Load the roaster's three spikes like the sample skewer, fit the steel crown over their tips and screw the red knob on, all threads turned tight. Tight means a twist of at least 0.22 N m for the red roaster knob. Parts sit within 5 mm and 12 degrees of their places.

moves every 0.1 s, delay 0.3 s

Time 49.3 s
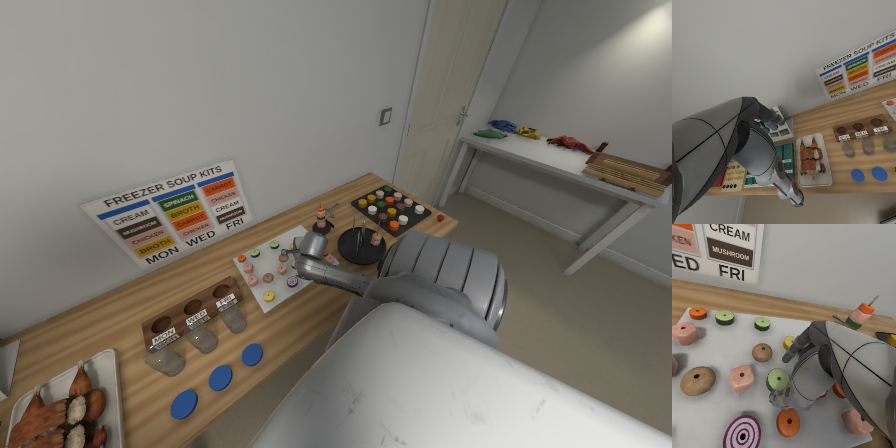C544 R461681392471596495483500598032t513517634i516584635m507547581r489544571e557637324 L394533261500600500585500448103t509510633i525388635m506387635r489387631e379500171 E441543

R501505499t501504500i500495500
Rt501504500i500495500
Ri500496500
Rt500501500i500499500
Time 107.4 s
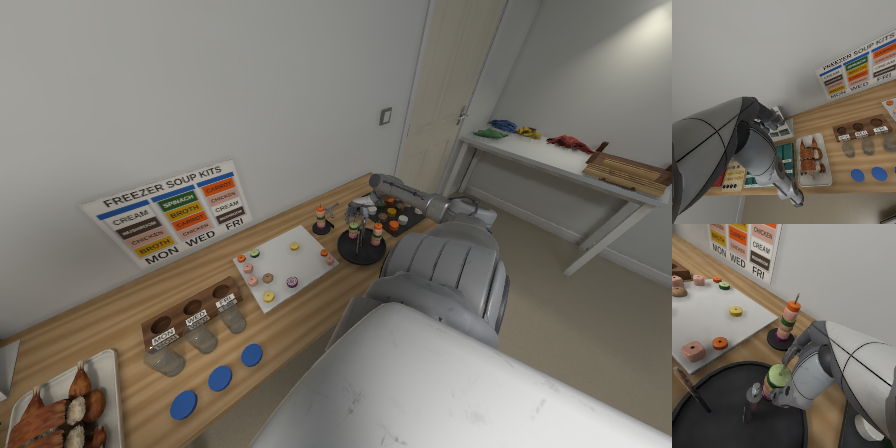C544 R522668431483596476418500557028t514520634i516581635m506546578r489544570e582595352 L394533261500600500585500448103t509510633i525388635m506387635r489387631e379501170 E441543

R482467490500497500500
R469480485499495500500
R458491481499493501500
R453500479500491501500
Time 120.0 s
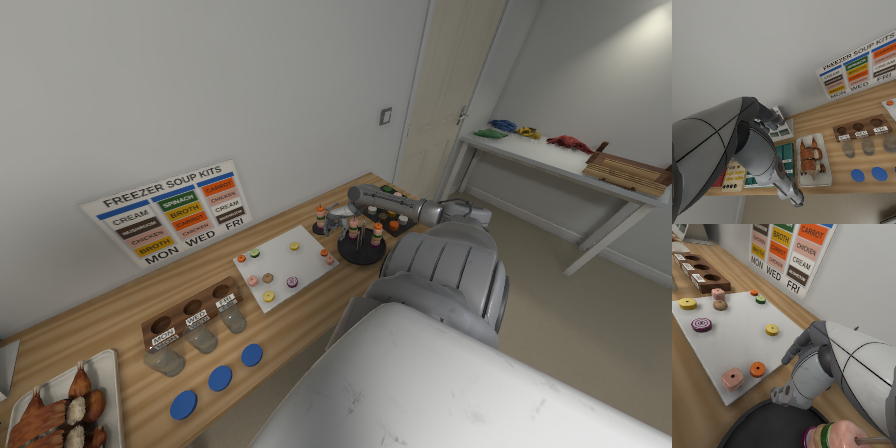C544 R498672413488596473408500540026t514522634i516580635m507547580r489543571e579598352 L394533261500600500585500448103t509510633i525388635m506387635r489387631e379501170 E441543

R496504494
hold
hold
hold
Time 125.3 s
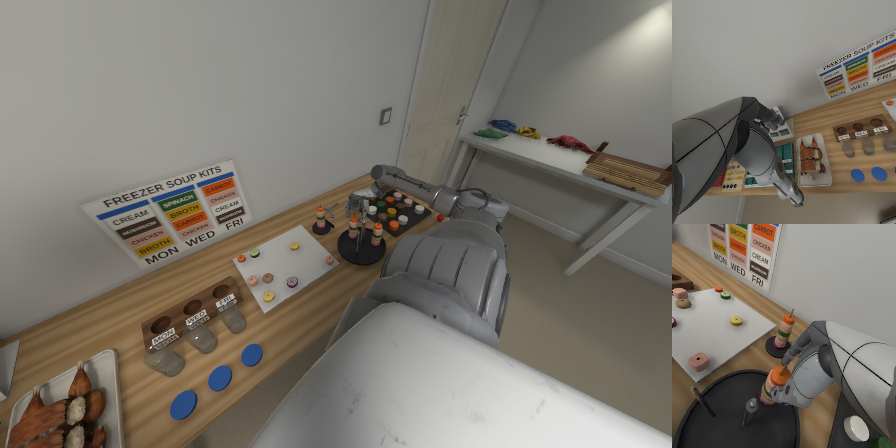C544 R522659430483596476418500557023t514524634i516578636m507546576r489544568e585590352 L394533261500600500585500448103t509510633i525388635m506387635r489387631e379501170 E441543

R481484479
R472494470
R466504464500501500500e506498495
R463512462e503502496
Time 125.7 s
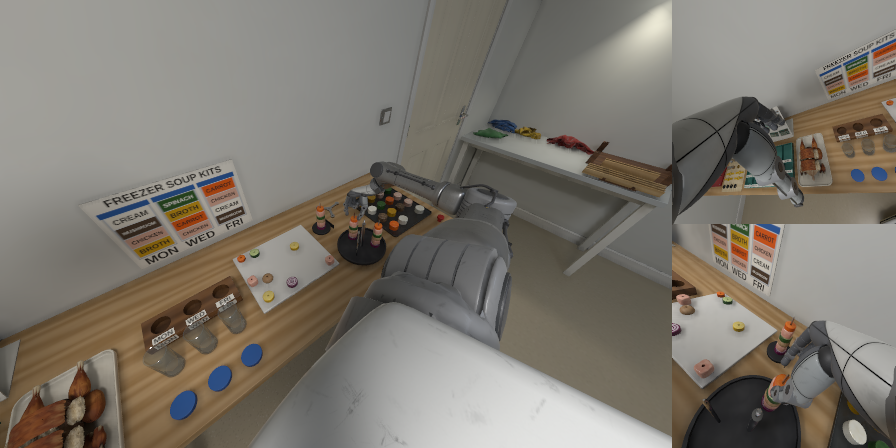C544 R519653427484596476418500557022t514524634i516578636m507547579r489544571e588587351 L394533261500600500585500448103t509510633i525388635m506387635r489387631e379501170 E441543

R464515462500501501500t500499500e499511496
R464518462t499496500i500504500
R465519463t499492500i500507500
R465520463
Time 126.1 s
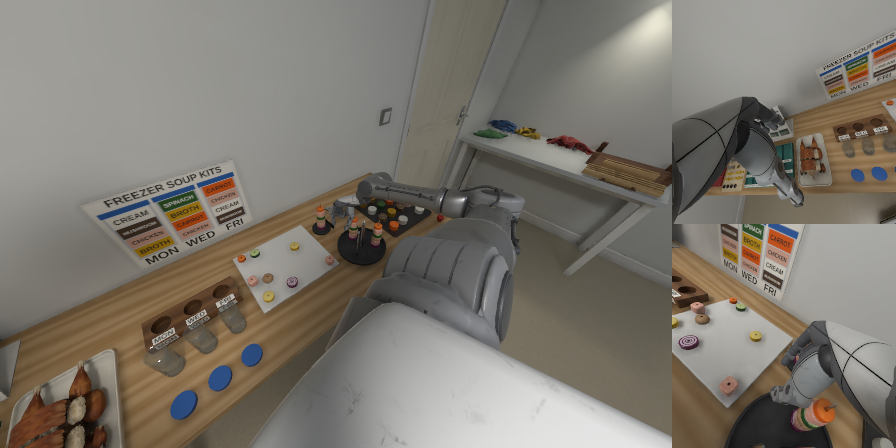C544 R504656413484596477419501558022t514524634i516578636m507547580r489544571e591585349 L394533261500600500585500448103t509510633i525388635m506387635r489387631e379501170 E441543

R465520463500501501500
R465520464
R466521464500501500500
R466521464
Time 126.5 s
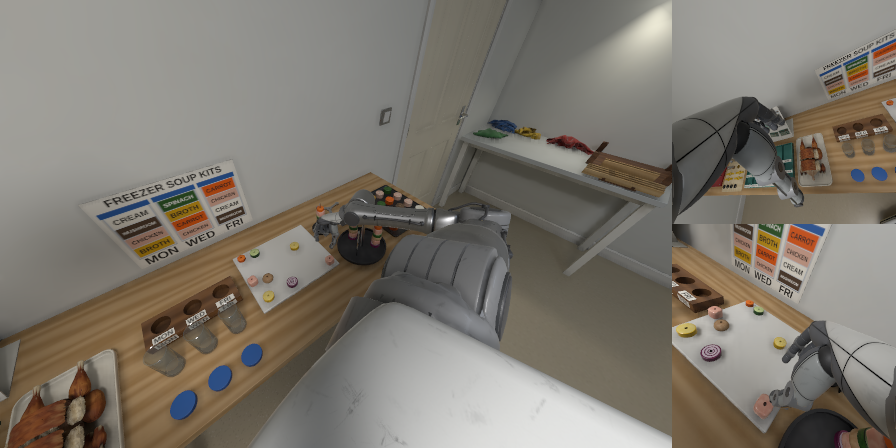C544 R488665398483596476419500559033t513517634i516585636m507547580r489544571e588595346 L394533261500600500585500448103t509510633i525388635m506387635r489387631e379501170 E441543

R466521464
R467519465501501500500
R470516468
R477511476
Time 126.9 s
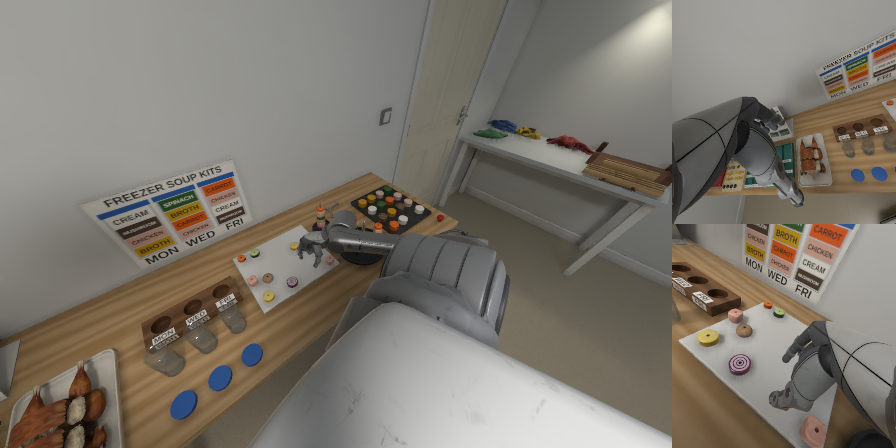C544 R473674383483596476420500560034t513516634i516585636m507547580r489544571e581612340 L394533261500600500585500448103t509510633i525388635m506387635r489387631e379501170 E441543

R486506485500500501500
R494502492
hold
hold
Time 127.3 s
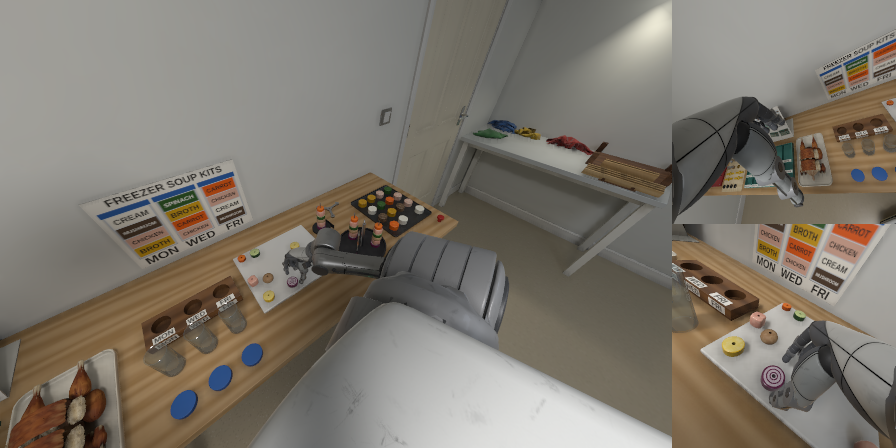C544 R461681372483596477421500561034t513516634i516585636m507547580r489544571e572625333 L394533261500600500585500448103t509510633i525388635m506387635r489387631e379500171 E441543

hold
hold
hold
R501503499
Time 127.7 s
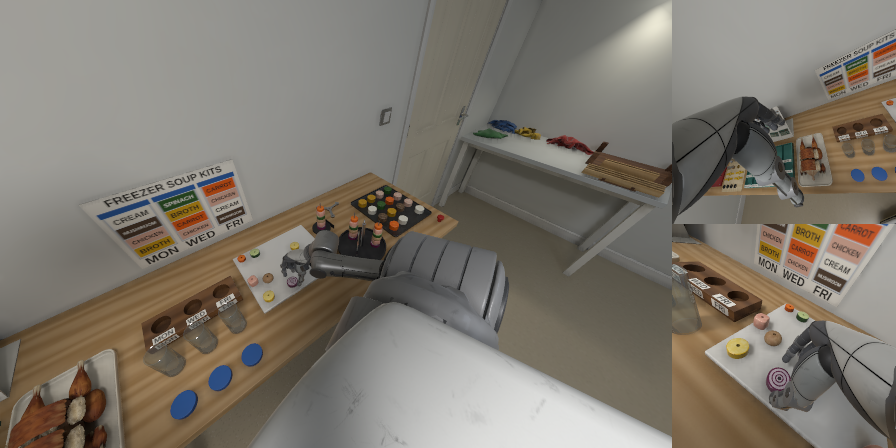C544 R460681371482596477420500561034t513516634i516585636m507547580r489544571e570627332 L394533261500600500585500448103t509510633i525388635m506387635r489387631e379500171 E441543

R501507499t501503500i500497500
R501509499t501506500i500494500
R500508499t501506500
R500504499i500493500
R500501499t501504500i500494500
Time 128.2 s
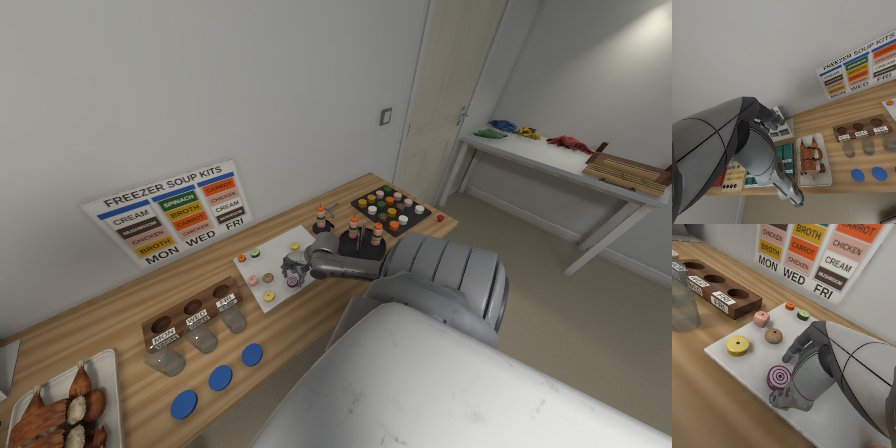C544 R460683371482596477420500561032t513517634i516584636m507547580r489544571e570627331 L394533261500600500585500448103t509510633i525388635m506387635r489387631e379500171 E441543

R501500499
Rt500501499i500496499
Rt500506499i500493498m500500499r500500499
Rt500510498i501488497m500500497r500500497
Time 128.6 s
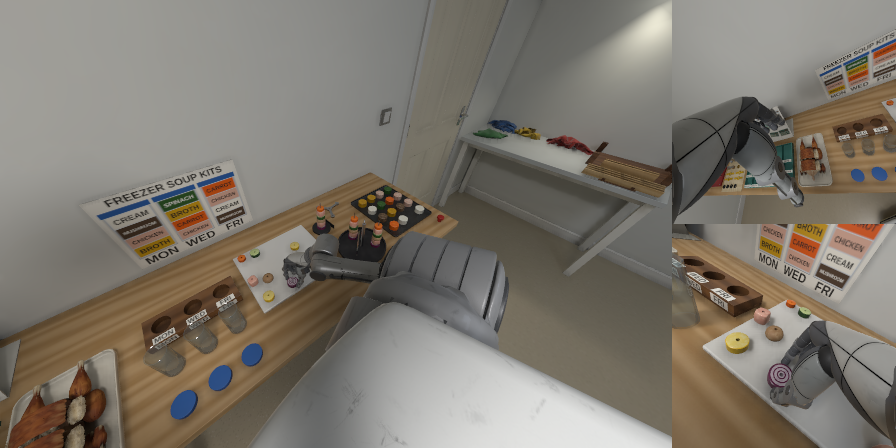C544 R460685371482596477420500561024t514522634i516577636m507547580r489544571e569628331 L394533261500600500585500448103t509510633i525388635m506387635r489387631e379500171 E441543

R500498499t500507499i501493499m500500496
R501493499500500500500t500508499r500500497
R503484500500501500500t500505499i501496499m500500497r500500497
R511472504500505500500t500505499m500500497r500500497
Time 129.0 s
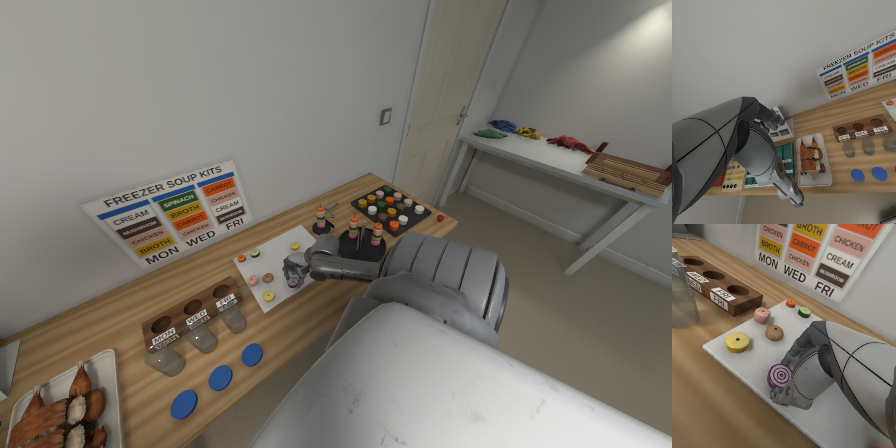C544 R460685371482596477421500561022t514522634i516574635m507547578r489544569e569628331 L394533261500600500585500448103t509510633i525388635m506387635r489387631e379500171 E441543

R520463509500510500500t500505499m500500497r500501497
R528460513500514500500t500506499m500501498
R535462516500517500500t500507499i500494499m500501498r500501498
R540467519500519500500t500508499i500492499m500501498r500501498e520495484
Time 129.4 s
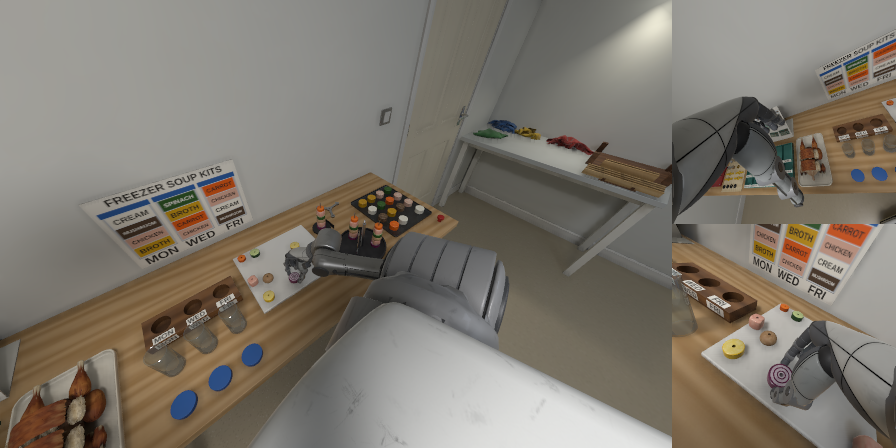C544 R464677372481596478424500565023t514522634i517575635m507547574r490544566e572626331 L394533261500600500585500448103t509510633i525388635m506387635r489387631e379500170 E441543

R542470520500519500500t500509499i501491499m500501497r500501498
R543473521500519499500t500510498i501490498r499501498
R544476522500519499500t501511498i502489497m500500498
R545478522500519500500t500511498r500501498
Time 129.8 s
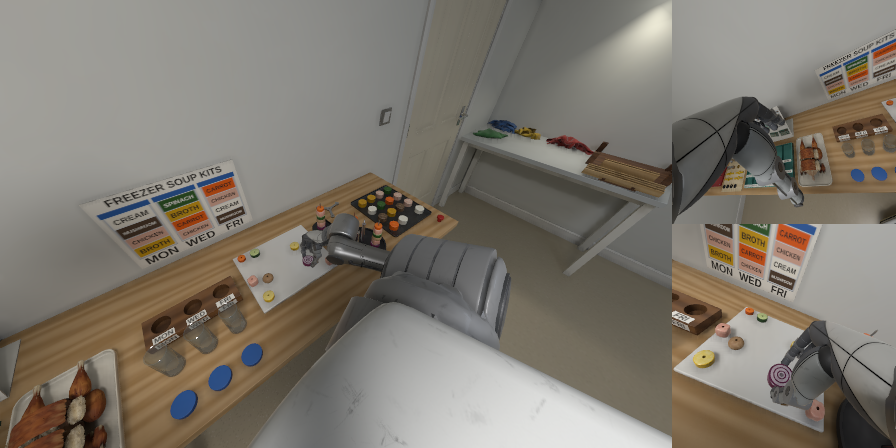C544 R478662380476596483443500582023t514523634i516575635m507548571r489545563e581623326 L394533261500600500585500448103t509510633i525388635m506387635r489387631e379501171 E441543

R546480522500519500500t500511498m500500499
R547482523500520499500t500511498i501490498
R547485523500519499500t500511498
R546489522500518499500t500511498
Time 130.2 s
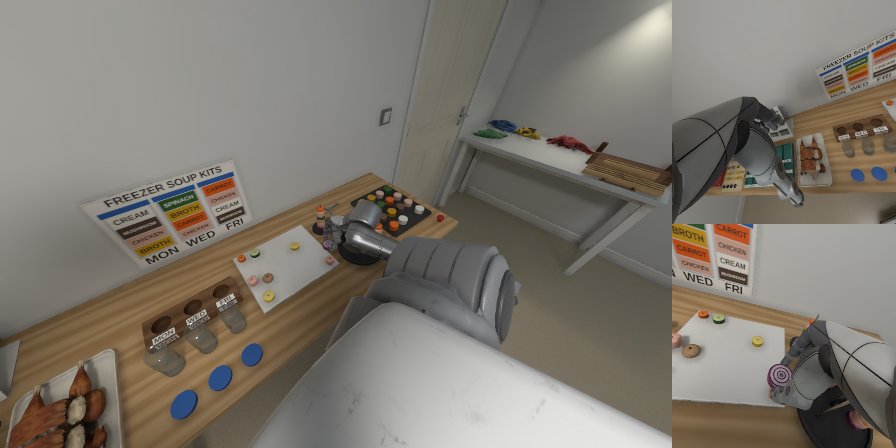C544 R497652390472595490468500595022t514523634i517574635m507548569r489547561e590620319 L394533261500600500585500448103t509510633i525388635m506387635r489387631e379501171 E441543

R543493521500515499500t500511498
R532496516501509500500t500511498
R520500509501504500500t500511498
R510500503t500509498i501491498m500500499
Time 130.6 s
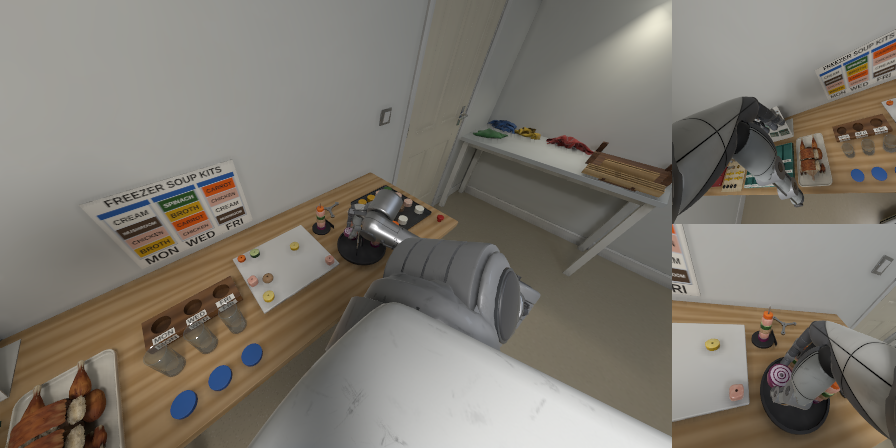C544 R517646400471596498494501600022t514523634i516574635m507548568r489547560e594617314 L394533261500600500585500448103t509510633i525388635m506387635r489387631e379501171 E441543

Rt500505499i501495499
Rt500504499i501496499m500500502r500499502
Rt500505499m500499503r500499503
R500500499t499505499m500499504r500499503
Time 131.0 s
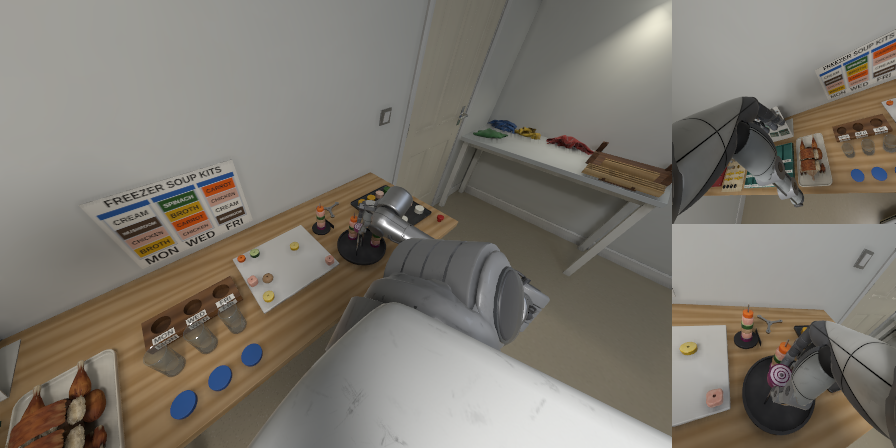C544 R524646404470596500500500600022t514523634i516574635m507548568r489547560e596616312 L394533261500600500585500448103t509510633i525388635m506387635r489387631e379501171 E441543

R500503499t499505500r500499502
R500505499t499505500
R500507499t499505500
R500509499t499505499
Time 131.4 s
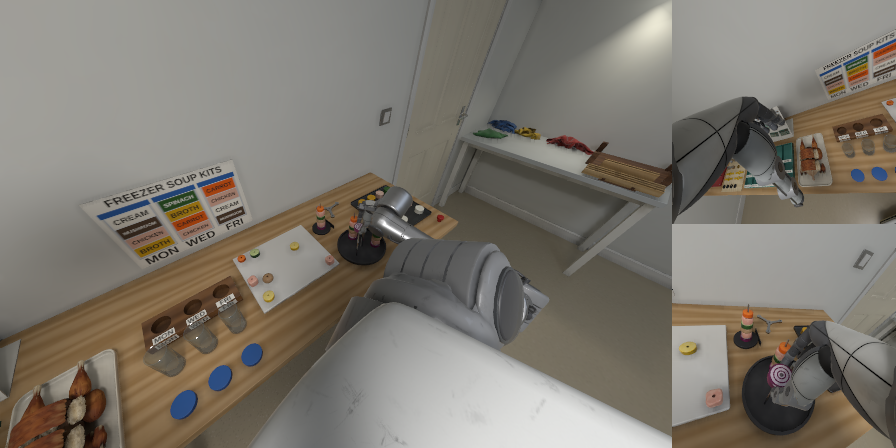C544 R524646404471596500500500600023t514522634i517575635m507547571r489546563e596616312 L394533261500600500585500448103t509510633i525388635m506387635r489387631e379501171 E441543

R500514498t499505499
R500521498t500505499
R501531499
R501539499
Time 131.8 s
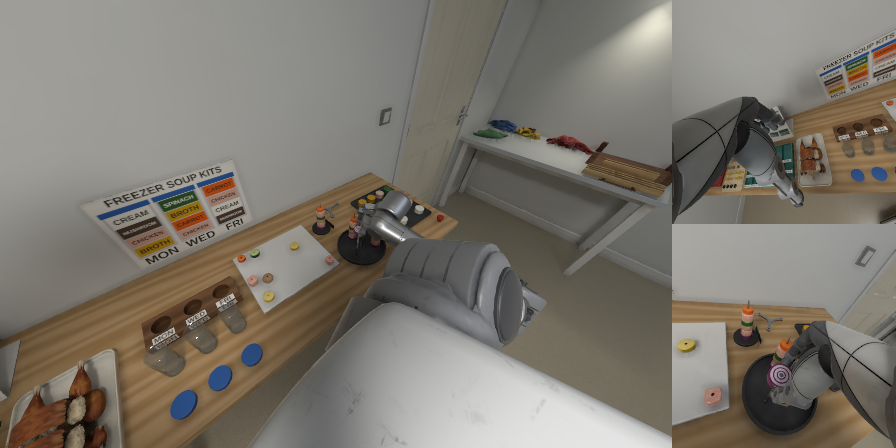C544 R524650404471596500500500600023t514522634i517575635m507547572r489545564e595618311 L394533261500600500585500448103t509510633i525388635m506387635r489387631e379501171 E441543

R500542499t500506499e488514490
R500543498t500507499i501494499e487514491
R501541498t500508499i501493499m500500499r500501499
R501536498t500507499i500494499
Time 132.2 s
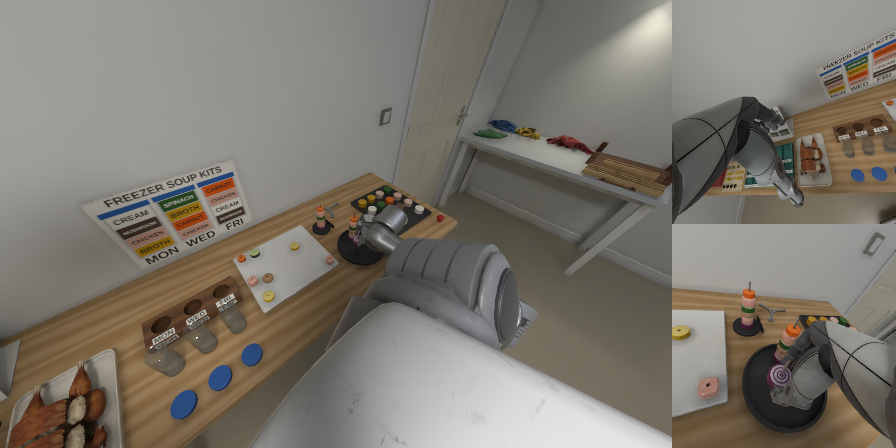C544 R524665404471596500500500600023t514522634i517575635m507547572r489545564e592623307 L394533261500600500585500448103t509510633i525388635m506387635r489387631e379501171 E441543

R500526499t500502500i500498500r500500499
R500516498t500499500i500501500m500500501r500499501
R501507498t500499500m500500501
Rt500499500i500501500
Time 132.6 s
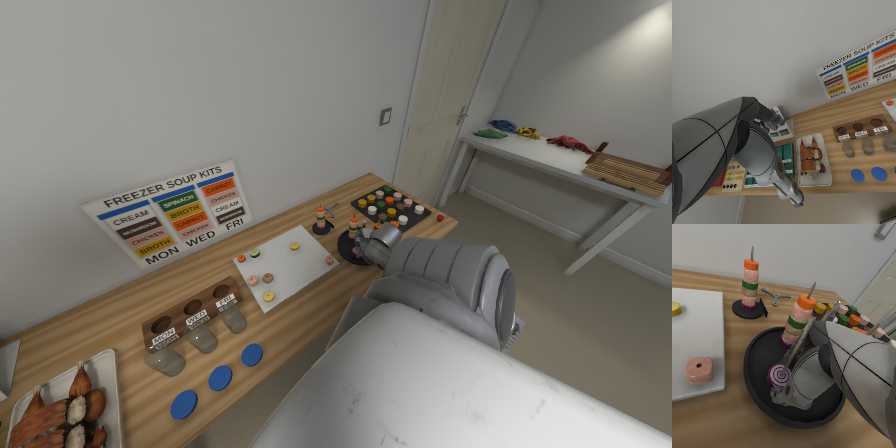C544 R524682404471596500500500600022t514523634i516575635m507547571r489546563e586628304 L394534261500600500585500448103t509510633i525388635m506387635r489387631e379501171 E441543

R500499499t500499500i500501500
Rt499496500i500503500
Rt499495500i500503500
hold
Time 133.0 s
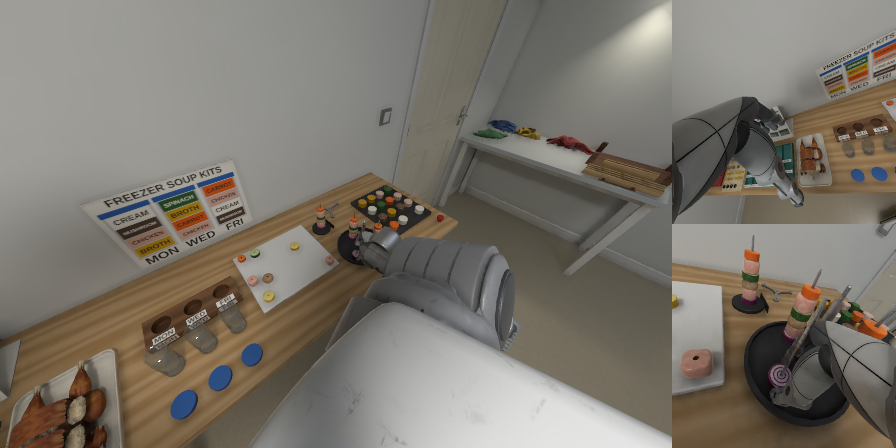C544 R524685404471596500500500600025t514521634i516577635m507547572r489545564e585630303 L394534261500600500585500448103t509510633i525388635m506387635r489387631e379501171 E441543

R501498499t500498500i500499500
R501492499
R500483499t500501500i500500499m500500502r500500501
R500469499t501503500i500502500m500500505r500499504
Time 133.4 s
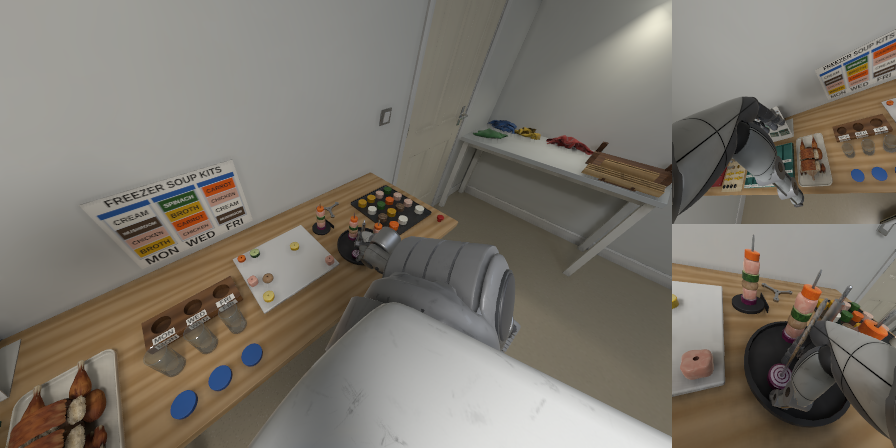C544 R524685404471596500500500600030t513518634i516580635m507547572r489545564e584630303 L394534261500600500585500448103t509510633i525388635m506387635r489387631e379501171 E441543

R501456499m500500506r500499505
R501449499m499500505r500499505
R499450498m499500503
R496459497m500500502r500500502e511485515
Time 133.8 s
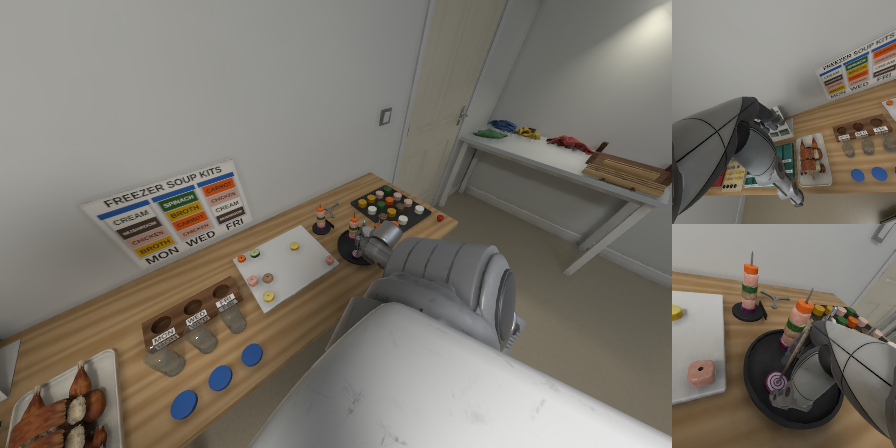C544 R524676404471596500500500600029t513519634i516580635m507547575r489544566e587628304 L394534261500600500585500448103t509510633i525388635m506387635r489387631e379501171 E441543

R491471496
R477484492500496500500m500500501r500500501
R462493487500492500500
R453501483500489500500
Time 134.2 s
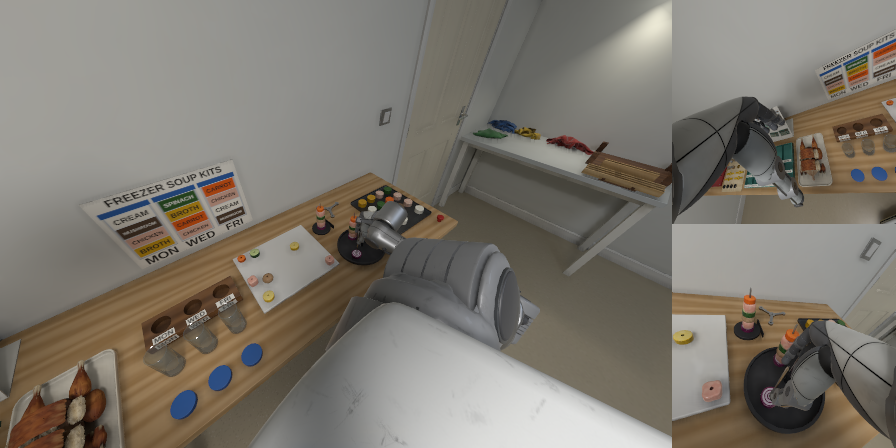C544 R523657404471596500500500600028t514520634i517581635m507547579r489544570e593621308 L394533261500600500585500448103t509510633i525388635m506387635r489387631e379501171 E441543

R450506482499487500500
R449509482499486500500
R450510482500486500500
R450511482500486501500
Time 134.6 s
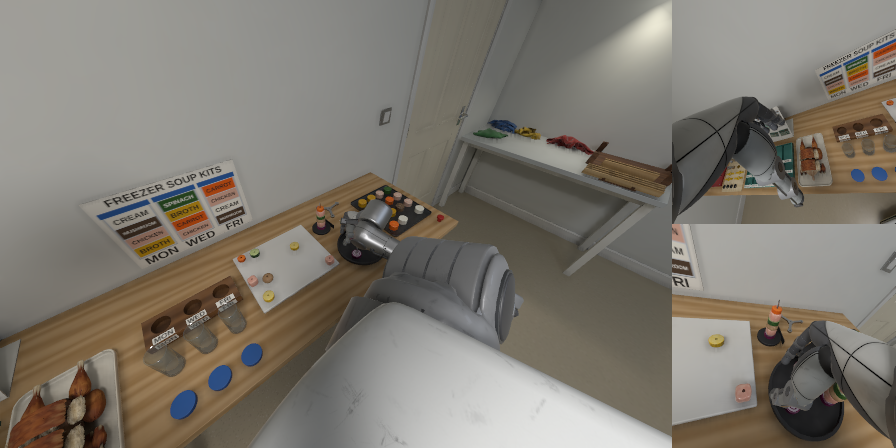C544 R506656398471596497488500599028t514520634i517581635m507547580r489544571e589623314 L394533261500600500585500448103t509510633i525388635m506387635r489387631e379501171 E441543

R451512482500487501500
R450513482500487501500
R450513482500486501500
R450513483500486500500
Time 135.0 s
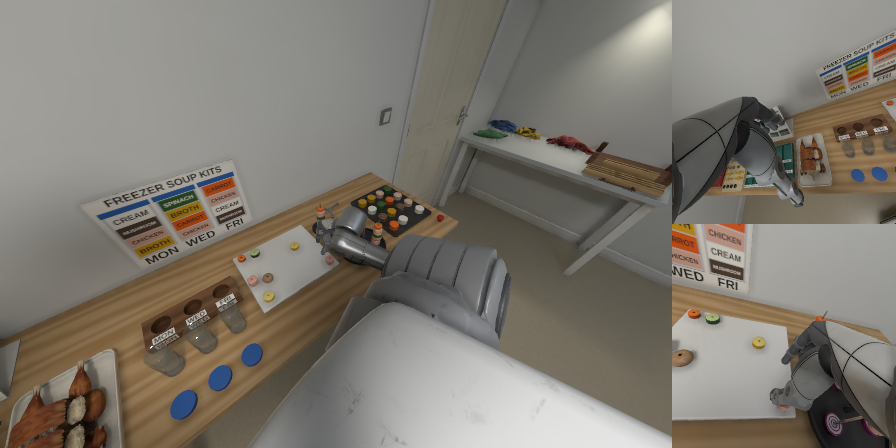C544 R484661391473596490468500595028t514520634i517581635m507547580r489544571e579627321 L394533261500600500585500448103t509510633i525388635m506387635r489387631e379500171 E441543

R451513483500487500500e468505518
R451513482500487501500
R451513482500486501500
R451513483500486501500
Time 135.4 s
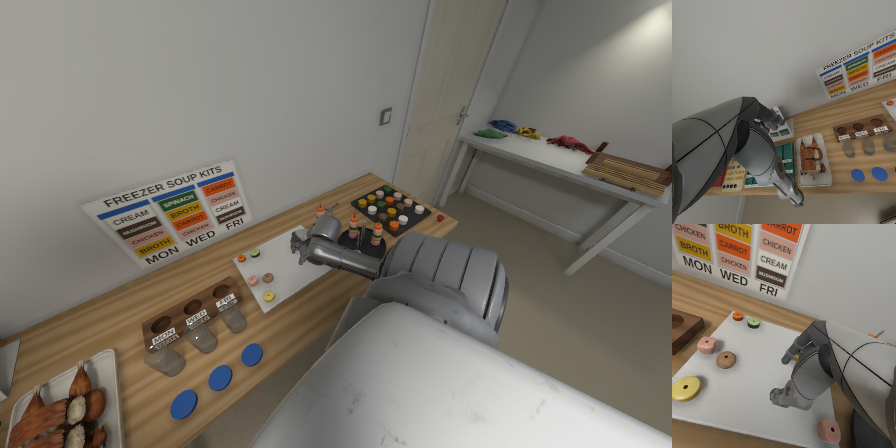C544 R462667384476596485449500586028t514520634i517581635m507547580r489544571e567631327 L394533261500600500585500448103t509510633i525388635m506387635r489387631e379500171 E441543

R451513483500487501500
R453512483500488500500
R457510484500490500500
R468507488500494501500
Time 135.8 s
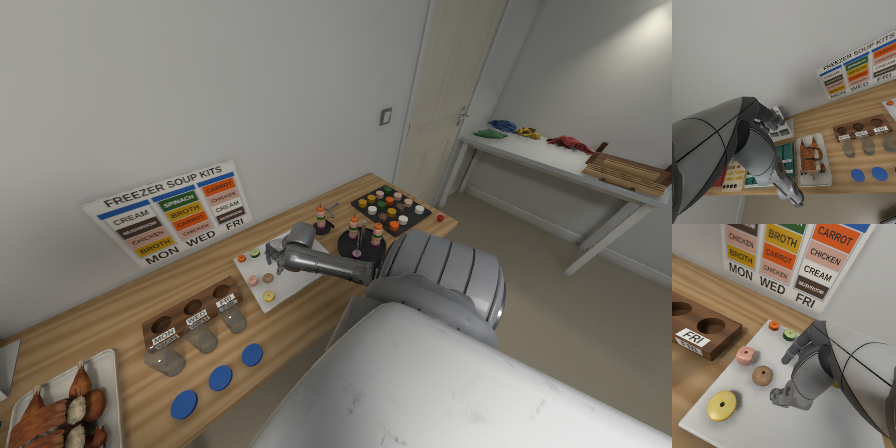C544 R441673377479596480433500574028t514520634i517581635m507547580r489544571e553633334 L394533261500600500585500448103t509510633i525388635m506387635r489387631e379500171 E441543

R480503492
R492500496
R499499499500500500500
hold
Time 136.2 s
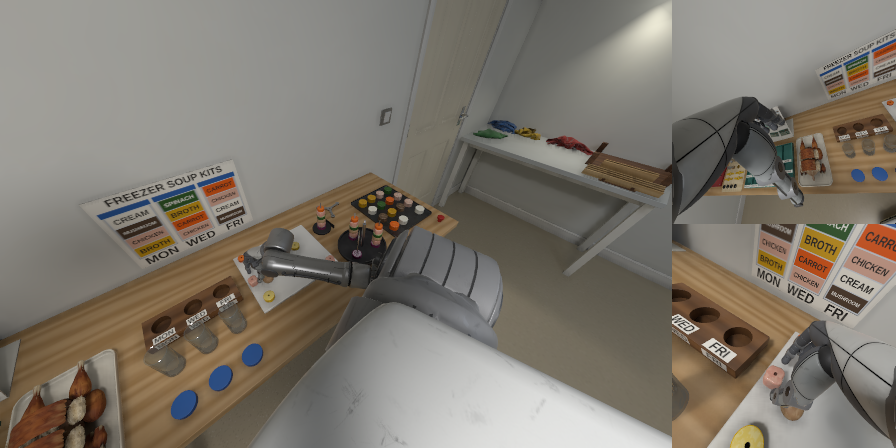C544 R425678371482596478424501565028t514520634i517581635m507547580r489544571e538635337 L395534261500600500585500448103t509510633i525388635m506387635r489387631e380500170 E441543

hold
hold
hold
hold
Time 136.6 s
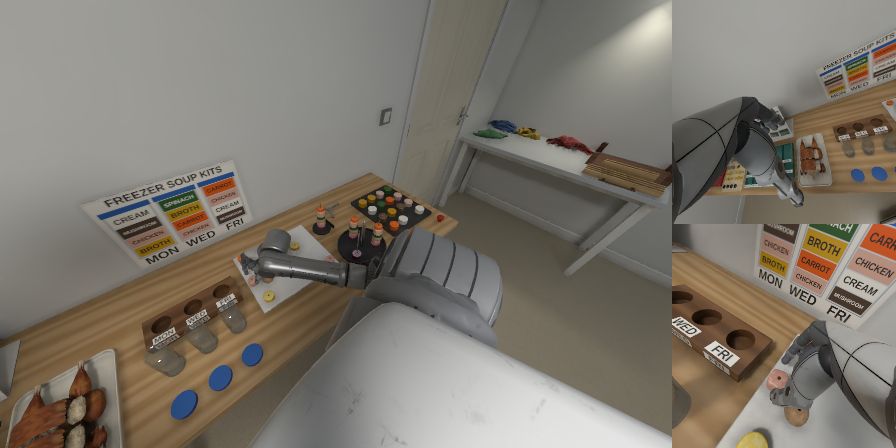C544 R423678371482596478424501565028t514520634i517581635m507547580r489544571e536635337 L395533261500600500585500448103t509510633i525388635m506387635r489387631e379500171 E441543

R501500499
hold
hold
hold
R501505499
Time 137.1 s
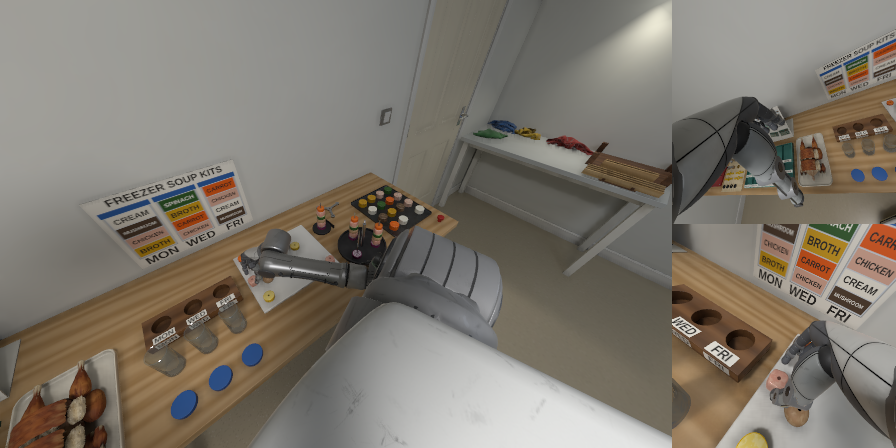C544 R423678371481596478424501565028t514520634i517581635m507547580r489544571e536635337 L394534261500600500585500448103t509510633i525388635m506387635r489387631e380500171 E441543

R501511499t500502500i499498500
R501514499t501505500i500495500
R501512499t501508500i500492500
R501507499t501509500i500495500
Rt501504500i500495500
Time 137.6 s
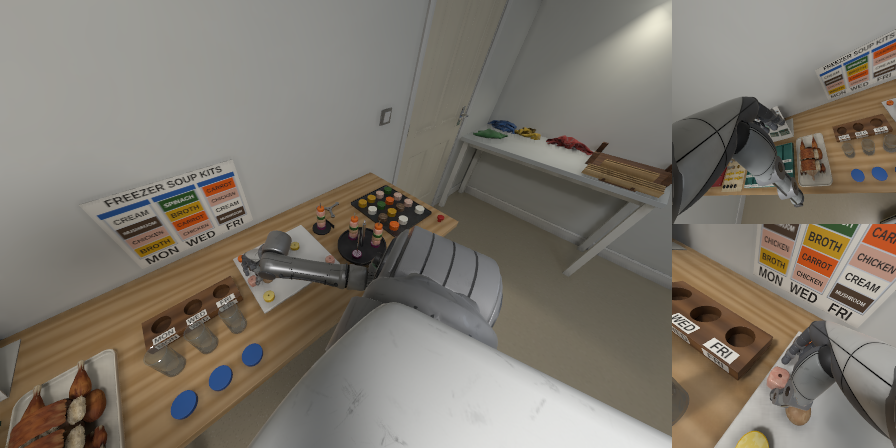C544 R424681371482596478424501565027t514520634i516581635m507547580r489544571e536636336 L394533261500600500585500448103t509510633i525388635m506387635r489387631e380500171 E441543

Rt500499500i500498500
Rt500502499i501493499m500500499r500500499
Rt500508498i501490498m500500497r500500497
Rt501512497i501489497m500500496
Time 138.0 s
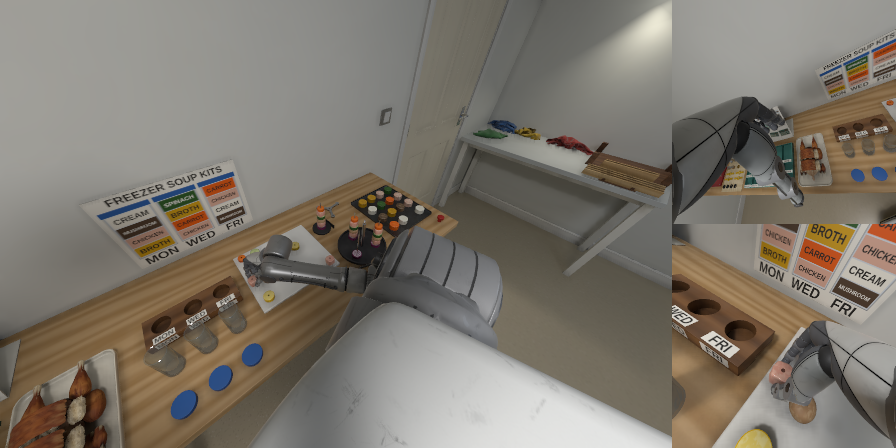C544 R424684371482596478424501565017t515528634i516575636m507547580r489544571e535637335 L394533261500600500585500448103t509510633i525388635m506387635r489387631e380500171 E441543

Rt501511497r500500497
R501493499t501512497i501489497m500500497r500500497
R501484499t501511498m500500497r500500497
R503471500t500511498m500500497r500500497
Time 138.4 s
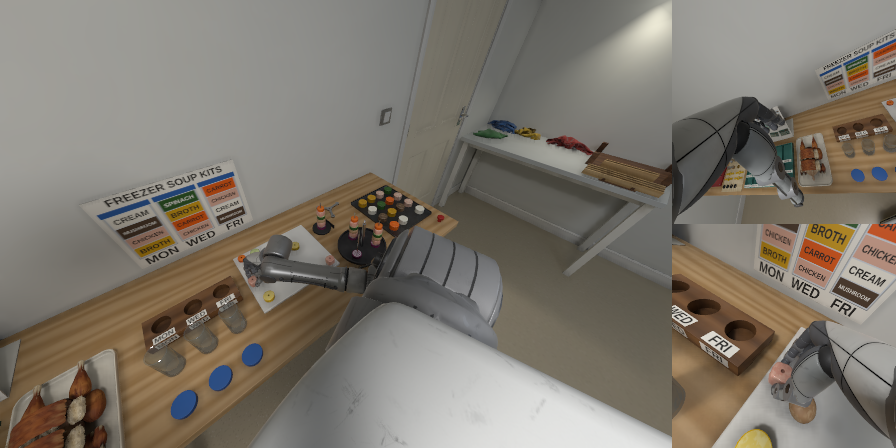C544 R424684371482596478424501565016t515528634i517572635m507547577r489544569e535637335 L394533261500600500585500448103t509510633i525388635m506387635r489387631e380500171 E441543

R507461501500502501500t500511498m500500497r500501497
R516457504500506500500t500511498m500500497r500501497
R526458508500510500500t500511498m500500497r500501497
R534461510500511500500t500511497m500500497
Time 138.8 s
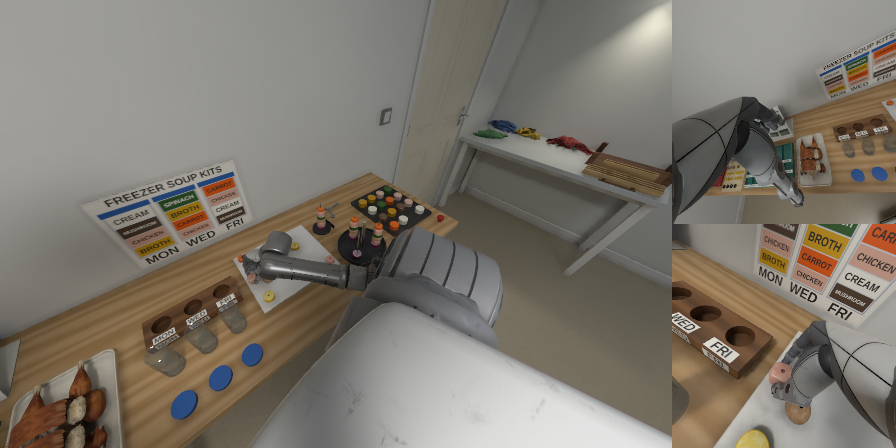C544 R424678371481596478424500565015t515528634i516572635m507547573r489544565e536635336 L395533261500600500585500448103t509510633i525388635m506387635r489387631e380500170 E441543

R540467511500511500500t500511497m500501497r500501498
R543473512500511500500t500511497
R545477514499512499500t500511498m500501499r500502499
R547480515499512499500t500511498
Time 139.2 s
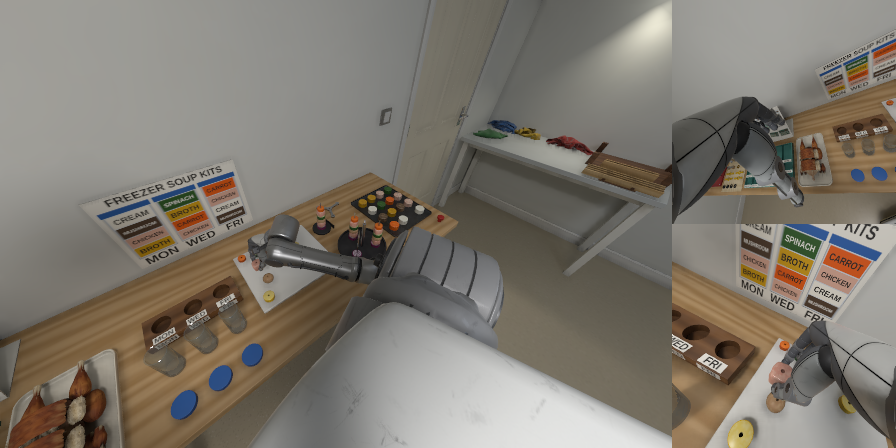C544 R434661375478596481433499574015t515528634i516572635m507547570r489545562e544633338 L395534261500600500585500448103t509510633i525388635m506387635r489387631e380500170 E441543

R548483515500512500500t500511498
R549485515500512500500t500511497
R549487515500512499500t500511497
R550490515500511499500t500511497
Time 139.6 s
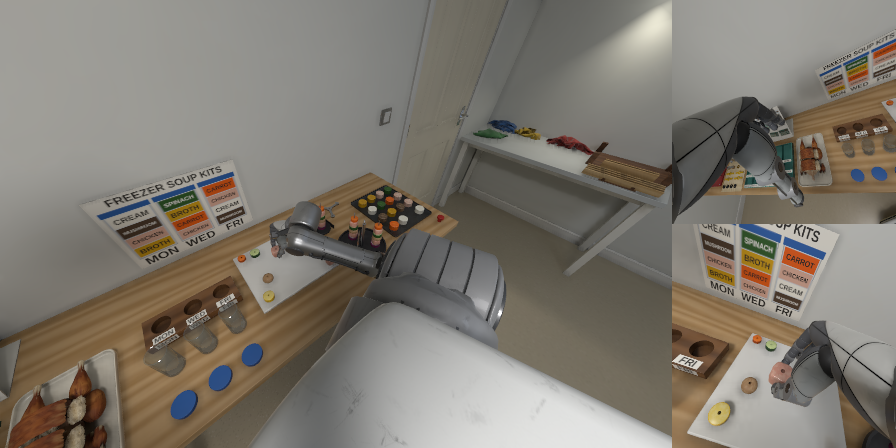C544 R452650381475596484447500585016t515528634i516572635m507548568r489547560e557630336 L394533261500600500585500448103t509510633i525388635m506387635r489387631e379500170 E441543

R550492515500511500500t500511497
R550493515500512500500t500511498e529490486
R549494515500512499500t500511498
R550497515500512499500t500511498
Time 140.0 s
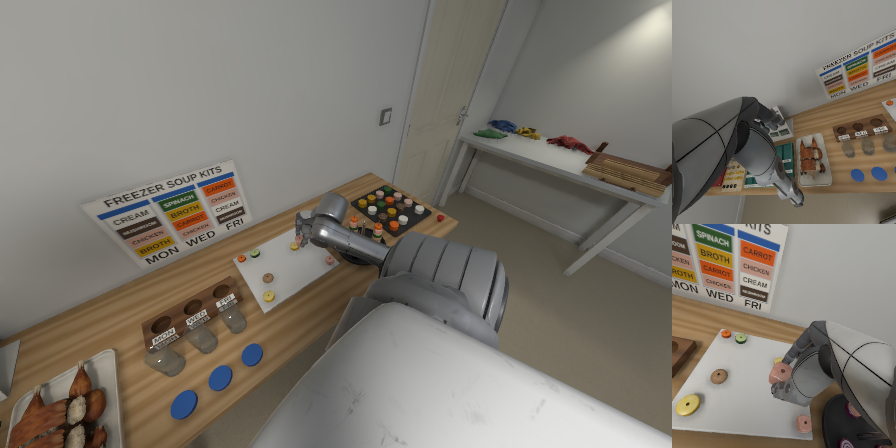C544 R473645387473595489462500592016t515528634i516572635m507548568r489547560e571627331 L394533261500600500585500448103t509510633i525388635m506387635r489387631e379501171 E441543

R550499515500512499500t500511497
R550500515501512499500t500511497
R549502515501512500500t500511497
R546504513500510500500t500511497
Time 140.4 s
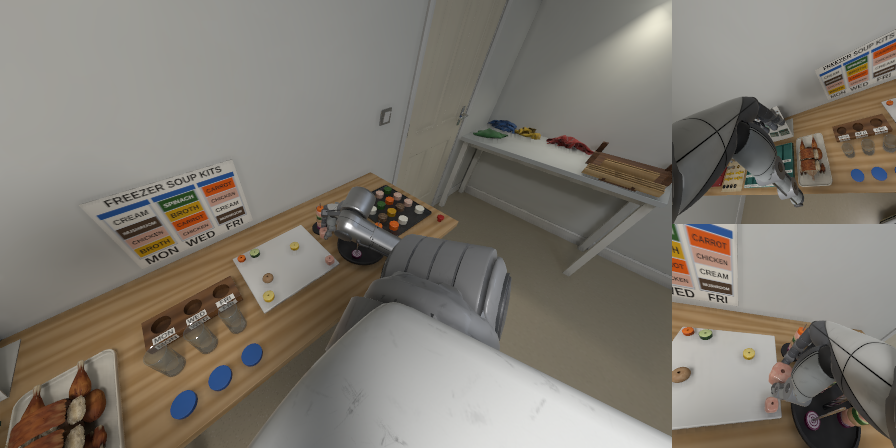C544 R494643394471595493479500598016t515528634i516572635m507548568r489547560e583623323 L394533261500600500585500448103t509510633i525388635m506387635r489387631e379501171 E441543

R542505512500508499500t500511497
R531504508500505499500t500511498
R519502505t500511498
R509501502501501500500t500511498
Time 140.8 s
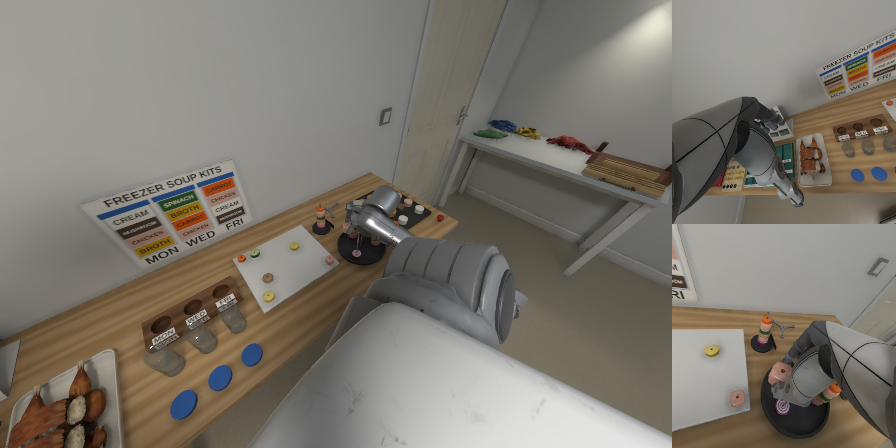C544 R515644401470595498495500600016t515528634i516572635m507548568r489547560e591620315 L394533261500600500585500448103t509510633i525388635m506387635r489387631e379501171 E441543

Rt500511497
R500499498t500511497
Rt500511497
Rt500511497
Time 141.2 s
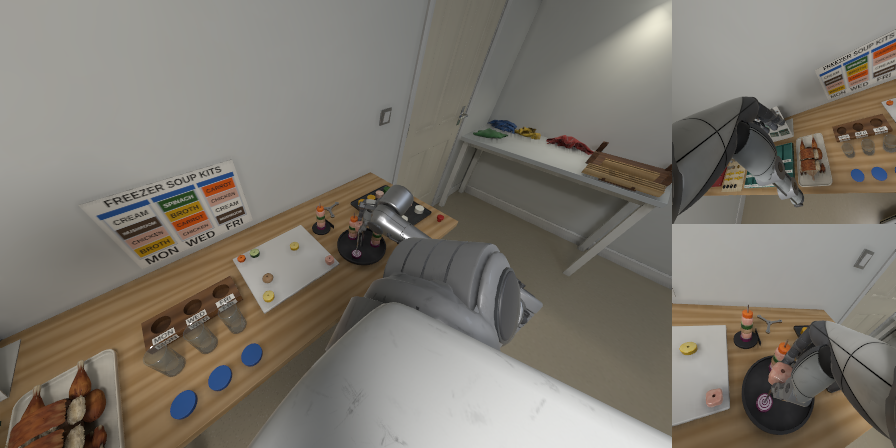C544 R524645404470595500500500600016t515528634i516572635m507548568r489547560e594619311 L394533261500600500585500448103t509510633i525388635m506387635r489387631e379501171 E441543

Rt500511498
Rt500511498
R500498498t500511498
Rt500511497
Rt500511497
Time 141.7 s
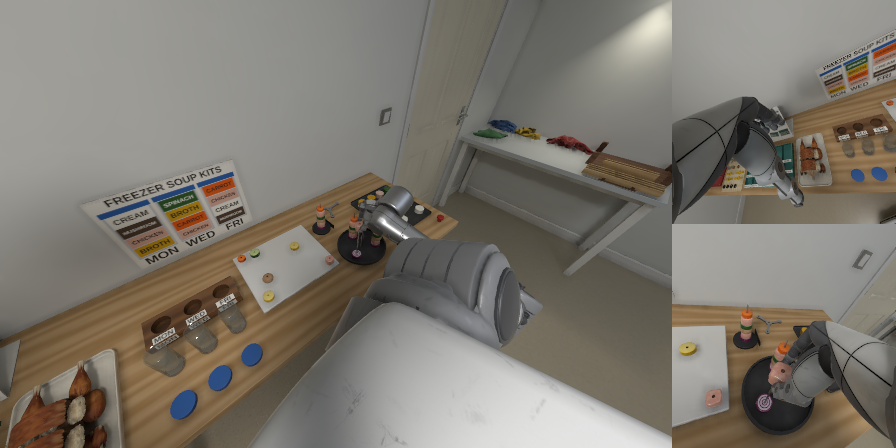C544 R525645404470595500500500600016t515528634i516572635m507548568r489547560e594619311 L394533261500600500585500448103t509510633i525388635m506387635r489387631e379501171 E441543

Rt500511497
Rt499511497
R500500498t499511497
R500503498t499511497
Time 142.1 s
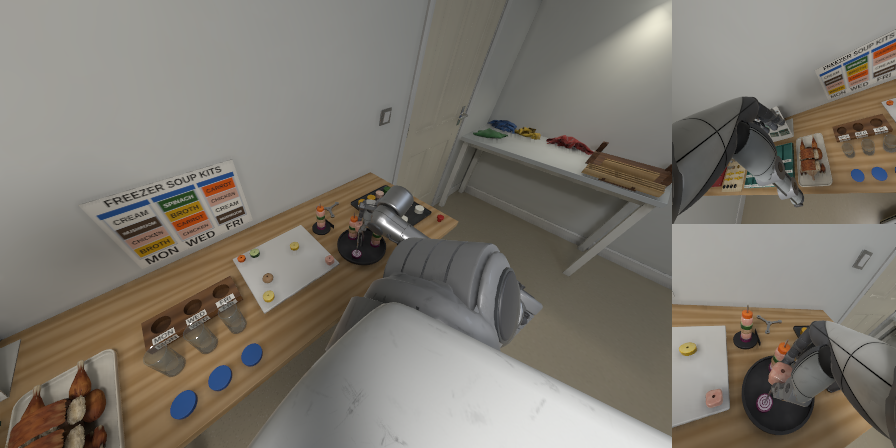C544 R524645404470596500500500600016t515528634i516572635m507548568r489547560e594619311 L394533261500600500585500448103t509510633i525388635m506387635r489387631e379501171 E441543

R499506498t499511498
R500507498t499511498
R500510499t499511498
R500515499t499511497
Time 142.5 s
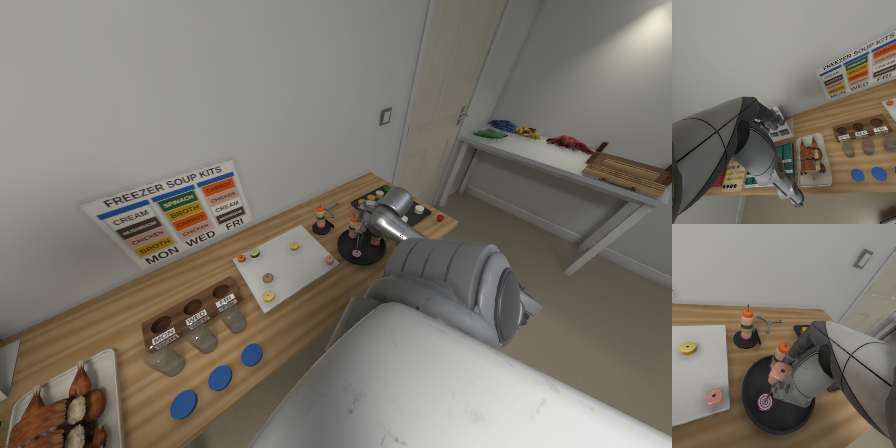C544 R524647404470596500500500600016t515528634i516572635m507548568r489547560e594620311 L394533261500600500585500448103t509510633i525388635m506387635r489387631e379501171 E441543

R500523498t499511497
R501532498t499511497
R500538498t499511497e491511490
R501539499t499511497
